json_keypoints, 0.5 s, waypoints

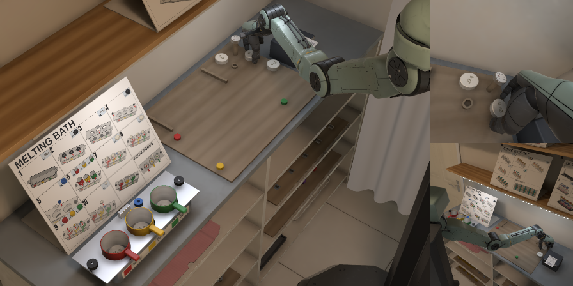R 427 -689 30, 0 0 -100, 35 -94 0, 36, tips 20 18 149, 20 93 150, 8 53 89, -13 48 80. Base. Camera 479 1081 1422, 3 -69 -72, -100 -4 0
{"arm": {"points": [427.4, -688.8, 150.1, 417.4, -662.9, 30.1, 437.0, -714.9, 30.1], "thumb": [19.5, 18.3, 148.9], "index": [19.8, 93.4, 150.0], "middle": [8.1, 52.5, 89.5], "ring": [-13.4, 48.4, 79.7]}, "base": [0.0, 0.0, 0.000]}

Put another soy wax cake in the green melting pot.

{"arm": {"points": [427.4, -688.7, 150.3, 419.5, -667.9, 30.3, 434.8, -709.7, 30.4], "thumb": [19.5, 27.6, 148.9], "index": [19.8, 85.2, 150.0], "middle": [8.3, 52.5, 90.0], "ring": [-13.4, 48.5, 79.7]}, "base": [0.3, 0.0, 0.000]}
